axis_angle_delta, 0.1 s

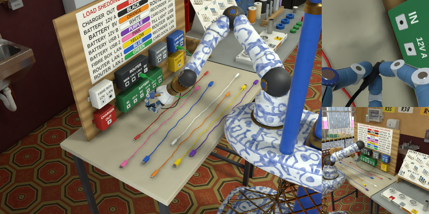R 553 177 72, 69 21 -69, 56 -76 33, 9, tips 0 -13 146, 11 8 145, -9 5 145. Base. Camera -273 1089 975, 52 -61 -60, -80 -60 -8

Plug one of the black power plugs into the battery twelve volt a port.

position: 2.4 -0.3 0.0; rotation: 0.04 -0.27 -0.96 10.7; gripper: 0.0; thumb: 0.0 1.9 -1.1; index: -1.9 -1.2 -1.4; middle: 1.9 -1.6 -1.5
base: 0.0 0.0 0.0
